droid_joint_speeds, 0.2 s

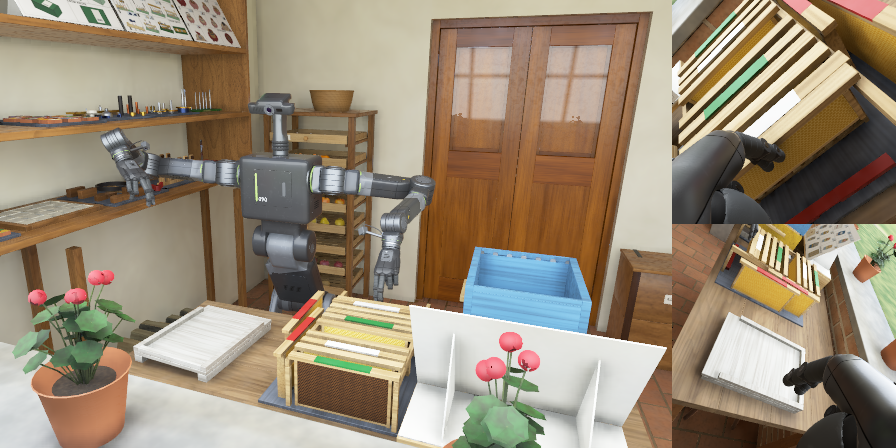R joints 100 80 -74 100 124 -89 -42, 363 -355 405, 0 0 -100, 34 94 0, 96, tips 15 -12 123, 23 106 124, 6 106 125, -10 40 66, -21 39 60. L joints 104 112 -116 121 70 -51 12, 288 488 157, -11 6 -99, -99 3 11, 96, tips 15 12 123, 23 -106 124, 6 -105 125, -10 -40 67, -21 -39 60. Torso joints 386. Base. Camera 1685 785 785, -91 -30 -27, -32 95 1

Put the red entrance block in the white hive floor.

[0.01, 0.00, 0.00, 0.00, 0.00, -0.01, 0.00, 0.00, 0.000, 0.000, 0.000, 0.000, 0.000, 0.000, 0.000, 0.000, 0.000, 0.000, 0.000, 0.000, 0.000, 0.000, 0.000, 0.17, -0.29, -0.15, -0.19, 0.00, 0.00, 0.13, 0.00, 0.000, 0.000, 0.000, 0.000, 0.000, 0.000, 0.007, -0.002, 0.001, 0.000, 0.000, 0.000, 0.000, 0.000, 0.000, -0.003, 0.000, 0.000, 0.00]
